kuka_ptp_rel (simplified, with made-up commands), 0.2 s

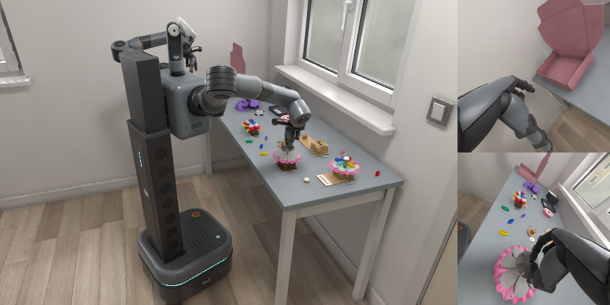R joints 56 142 -74 134 150 -43 -64, 339 -405 101, -1 0 -100, 69 73 0, 0, tips 18 34 108, 25 57 109, 6 44 67, -13 42 60. L joints 90 135 -81 121 -99 75 -121, 400 482 219, 1 0 -100, -64 -77 0, 71, tips 17 13 122, 29 -105 124, 6 -44 75, -13 -40 67. Torso joints 529. Base. Camera -576 -1232 757, 51 71 -49, 81 -59 -1

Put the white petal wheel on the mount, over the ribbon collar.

R: PTP_REL {A1 -0.06, A2 0.11, A3 0.03, A4 0.11, A5 -0.02, A6 0.20, A7 0.19}
L: GRIP(71.3)
